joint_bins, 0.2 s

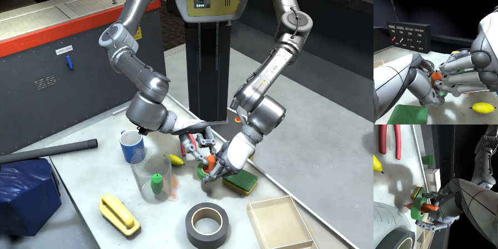R joints 64 32 -44 56 111 -66 -128, 816 -91 130, 59 45 -67, -63 77 -4, 6, tips 16 36 134, 17 66 135, 7 48 67, -11 46 60. L joints 74 15 -69 44 102 -31 17, 828 -90 92, -17 -59 -79, -94 34 -5, 40, tips 12 -11 134, 17 -86 135, 7 -48 67, -11 -46 60. Torso joints 712. Camera 1418 -155 796, -75 1 -66, 5 100 -5

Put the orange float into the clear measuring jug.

122 131 132 136 129 134 129 0 127 124 129 127 132 129 128 128 128 128 128 128 129 129 127 130 127 128 130 62 128 128 128 128 128 128 128 128 128 128 128 128 128
